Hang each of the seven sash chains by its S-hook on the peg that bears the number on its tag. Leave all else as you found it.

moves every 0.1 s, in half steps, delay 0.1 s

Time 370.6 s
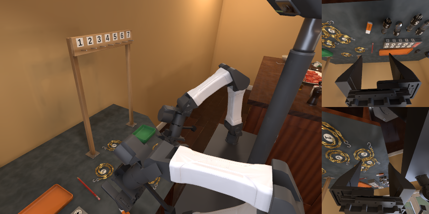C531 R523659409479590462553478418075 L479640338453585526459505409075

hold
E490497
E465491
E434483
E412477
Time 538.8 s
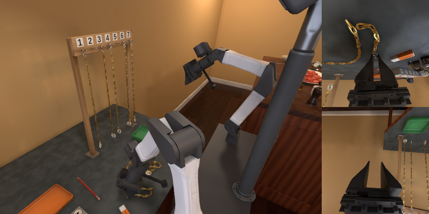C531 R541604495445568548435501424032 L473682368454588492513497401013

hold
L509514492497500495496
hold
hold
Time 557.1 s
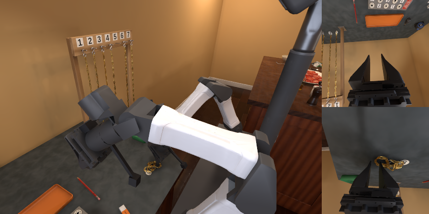C531 R505681416467589530431498428023 L451604339431568524467499406032

R503514501502502499500
R505514501
R508516502
R508516502501500497500
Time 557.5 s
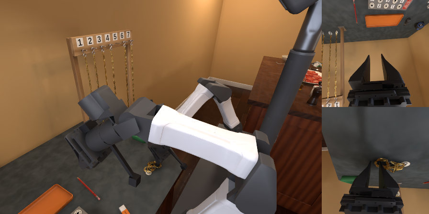C531 R505682416466589530431498428023 L451604339431568524467499406032

hold
hold
R510516501500500496477
hold
hold
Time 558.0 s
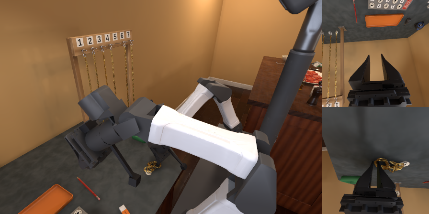C531 R504682416466589530431498428006 L451604339431568524467499406032

R513516502
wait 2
R512508505
R508498502501500497500
R503476498499496503500
R491446496495494512500
R473412490491488524500
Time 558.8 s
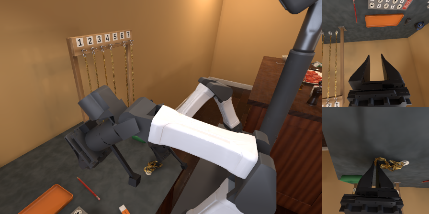C531 R505679416465589529432497427006 L451604339431568524467499406032

R461390481487484533500
R456380479488482539500
R454378480488480544500
R457378481491480544500
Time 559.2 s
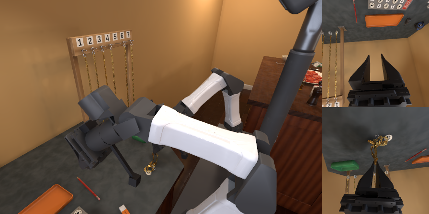C531 R495655412439578515446473421006 L451604339431568524467499406032

R463378484493482543500
R471372489494482545500
R480370493496482549500
R489364497497482550500
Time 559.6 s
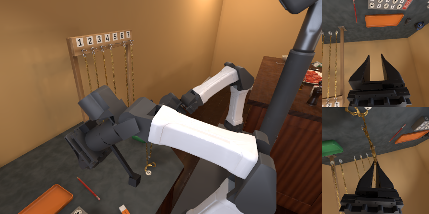C531 R490634410420560504464457417006 L451604339431568524467499406032

R495362499498484552500
R495362499499486551500
R495366499502488552500
R495376499502490547500
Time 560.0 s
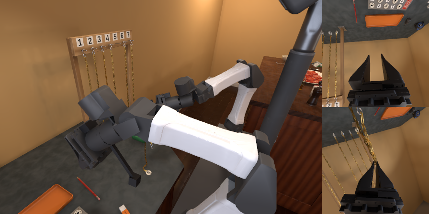C531 R488605409404525494492448415006 L451604339431568524467499406032

R497392499503492542500
R500420500502494531500
R500446500501496522500
R501468502
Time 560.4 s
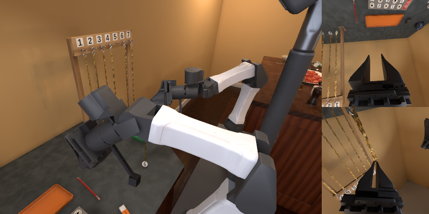C531 R488591409401506490506449414006 L451604339431568524467499406032

hold
hold
hold
hold
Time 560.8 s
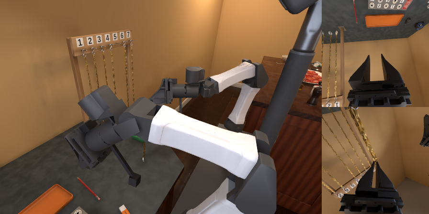C531 R488589409401504489507450414006 L451604339431568524467499406032

hold
hold
hold
hold
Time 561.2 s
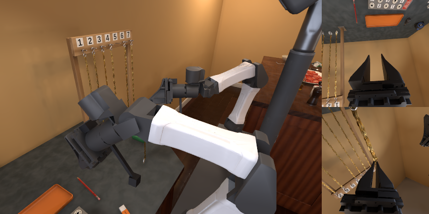C531 R488589409401504489507450414006 L451604339431568524467499406032

hold
hold
hold
hold
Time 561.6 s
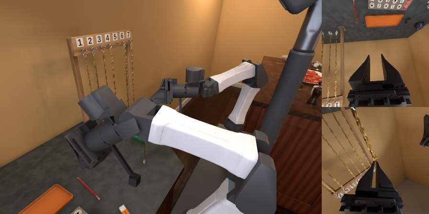C531 R488589409401504489507450414006 L451604339431568524467499406032

hold
hold
hold
hold
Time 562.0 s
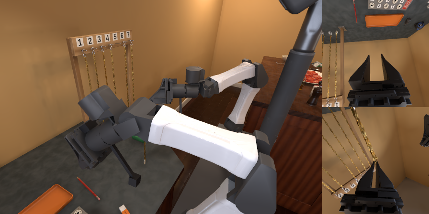C531 R488589409401504489507450414006 L451604339431568524467499406032

hold
hold
hold
hold
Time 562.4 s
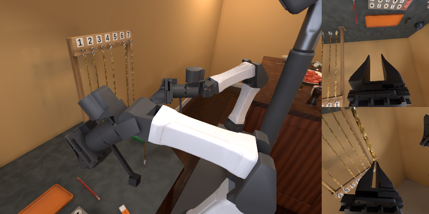C531 R488589409401504489507450414006 L451604339431568524467499406032

hold
hold
hold
hold
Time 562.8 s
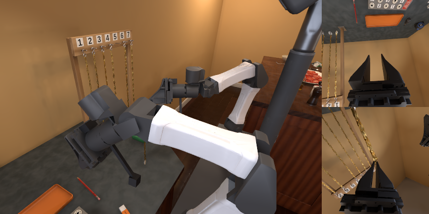C531 R488589409401504489507450414006 L451604339431568524467499406032

hold
hold
hold
hold
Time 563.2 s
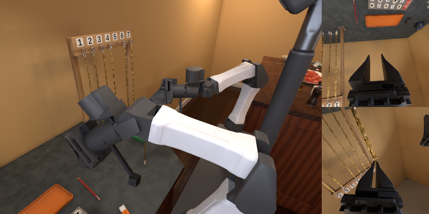C531 R488589409401504489507450414006 L451604339431568524467499406032

hold
hold
hold
R494490497502500503500
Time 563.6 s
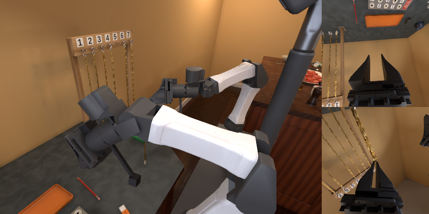C531 R488589409401504489507450414006 L451604339431568524467499406032

R484492493506498503500
R467494487510496501500
R452498477516494500500
R433502467522492499500
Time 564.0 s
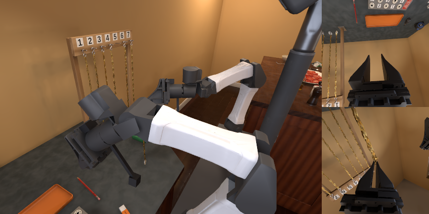C531 R483590406401505487509456411006 L451604339431568524467499406032

R420508456528490496500
R406512448533488493500
R398518443535486493500
R404526449533486493500
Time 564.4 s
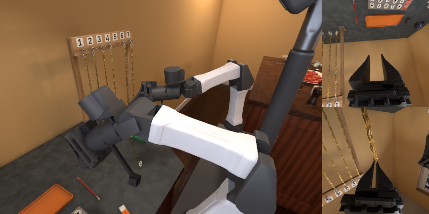C531 R467592398402512483513473405006 L451604339431568524467499406032

R412536456531488489500
R427544466525490488500
R443550477520492486500
R464556498515496482500
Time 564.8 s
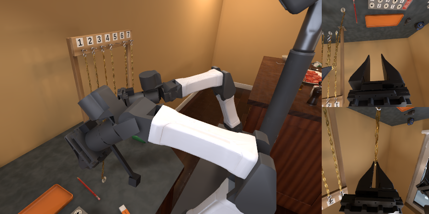C531 R451599391405523479519490402006 L451604339431568524467499406032

R482558513510500481500
R496560537505506481500
R504560555502510483500
R513560571502514483500
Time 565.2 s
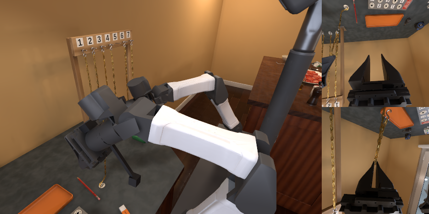C531 R448611395409536482517494402006 L451604339431568524467499406032

R519558581502516483500
R525548587500518484500
R528540588499520487500
R529538587499522487500
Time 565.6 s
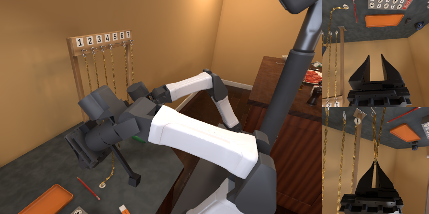C531 R452624411413549493505494400006 L451604339431568524467499406032

R532542583499522487500
R534546571498518485500
R537552557497516483500
R539554540497514483500
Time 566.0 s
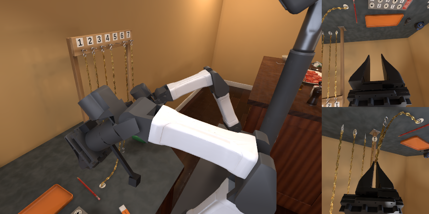C531 R459636427420559504490494401006 L451604339431568524467499406032

R543554526497512483500
R547554510497508483500
R550554494497506483500
R551556489497506483500
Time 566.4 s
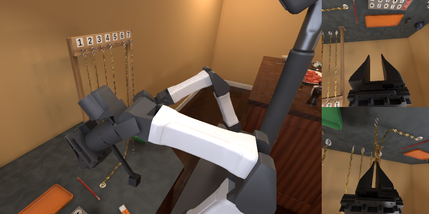C531 R469648429428569508483494402006 L451604339431568524467499406032

R552554482497504483500
R555554480497502483500
R556554481497500483500
R560554479497498483500
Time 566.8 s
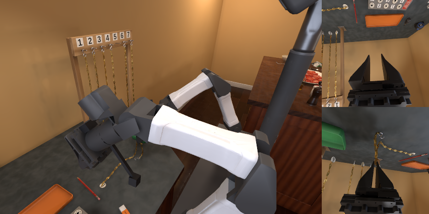C531 R479660426438578507481494402006 L451604339431568524467499406032

R560554477497498483500
R560550477497498483500
R559548478496498486500
R558542476497498488500
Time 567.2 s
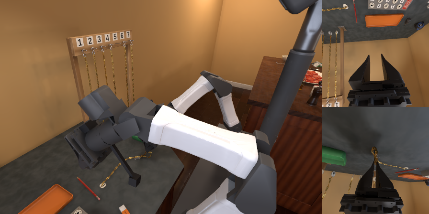C531 R490670422447584505482495402006 L451604339431568524467499406032

R559538475498496489500
R559530475498494492500
R559524478498494492500
R553516479499494494500
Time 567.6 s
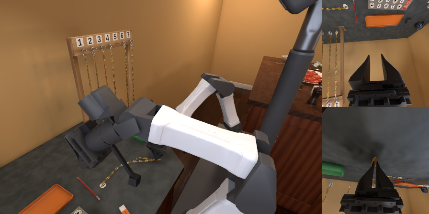C531 R502678418453588503485495401006 L451604339431568524467499406032

R546510480
R541508483499496498500
R534506487499496498500
R523504492499496498500
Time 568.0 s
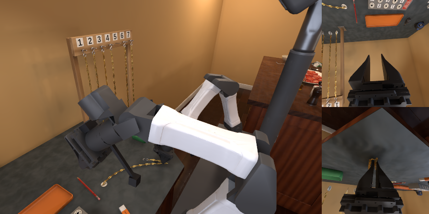C531 R511680414455589501488495401006 L451604339431568524467499406032

R515502494
R509500495
hold
hold
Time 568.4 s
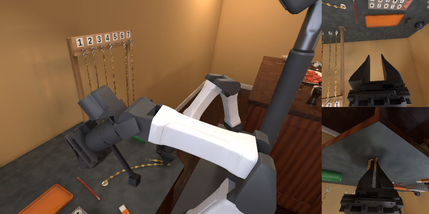C531 R513681413456590500489495401006 L451604339431568524467499406032

hold
hold
R502498499500500500513
hold
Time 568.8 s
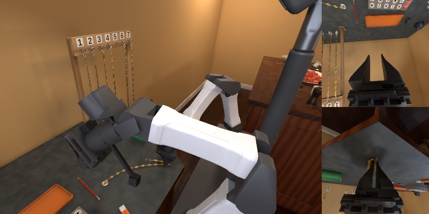C531 R513681413456590501489495401011 L451604339431568524467499406032

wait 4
R499494498
R499490498
R497484499
R493476500499502503500
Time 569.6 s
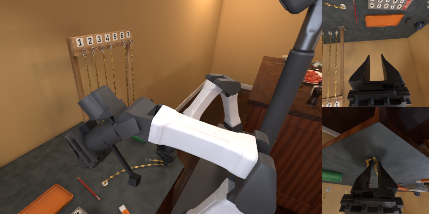C531 R513680413456590501489495401019 L451604339431568524467499406032

R480468502499506503503
R467464507500512504500
R450468517500518504500
R437474527501524506500
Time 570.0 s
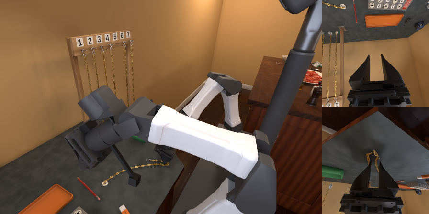C531 R509675414455589503484495401022 L451604339431568524467499406032

R427486533503528505500
R429498534503528505500
R436506530502524503503
R451510523501518502500
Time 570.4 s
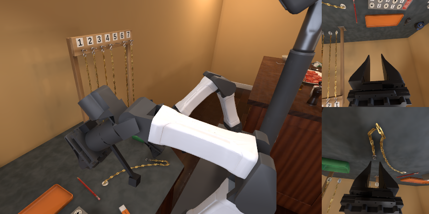C531 R495672420452587512467495406022 L451604339431568524467499406032

R464510518501514502500
R479510512
R490508506
R494506501500502500500
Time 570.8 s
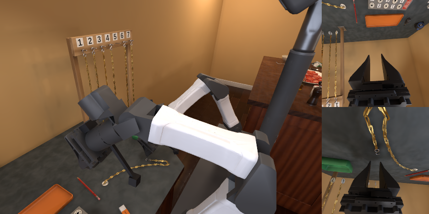C531 R489674423452586516460495409025 L451604339431568524467499406032

hold
hold
hold
R503506498501488502500
R508510493500478500500
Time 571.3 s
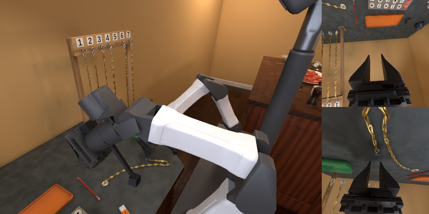C531 R489674423452586516460495408025 L451604339431568524467499406032

R510512494500474500500
R508510493498476501500
R505516497498482501500
R503522498500488500500
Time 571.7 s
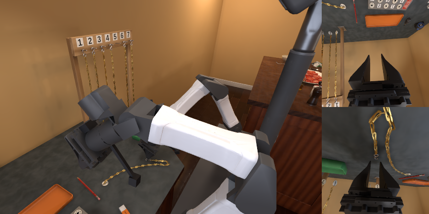C531 R491677422451587508476495403025 L451604339431568524467499406032

R502522499500492500500
R501520502499494498500
R503518501499494498500
R504516502501494497500
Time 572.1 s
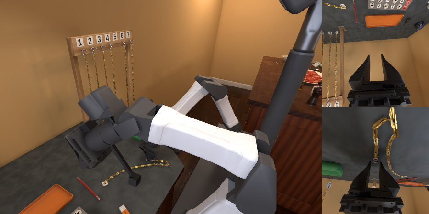C531 R491680421450587504481494402025 L451604339431568524467499406032

R505516501
R505514501501496497500
R506514503
R511518503500498496500
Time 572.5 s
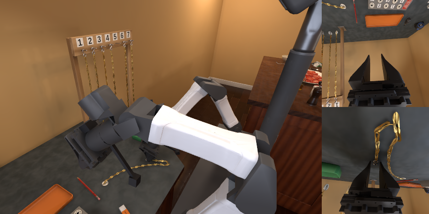C531 R491682421451587503484495401025 L451604339431568524467499406032

hold
hold
R511518503501500497485
hold
R510520506501500495500
